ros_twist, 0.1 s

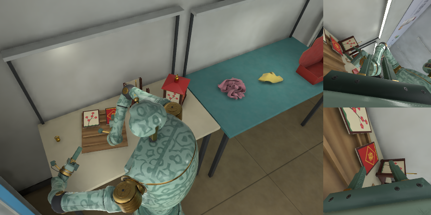R 460 -257 105, 55 -75 -38, 21 -31 93, 64. L 484 51 194, -8 -92 38, -54 37 76, 30. Base. Camera -204 544 1445, 24 -60 -77, -91 -41 3

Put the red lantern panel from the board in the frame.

right_twist: {linear: {x: 0.009, y: -0.024, z: -0.043}, angular: {x: 0.00, y: 0.00, z: 0.00}}
right_gripper: {position: 0.064}
left_twist: {linear: {x: 0.000, y: 0.000, z: 0.000}, angular: {x: 0.00, y: 0.00, z: 0.00}}
left_gripper: {position: 0.030}
cmd_vel: {linear: {x: 0.000, y: 0.000}, angular: {z: 0.00}}
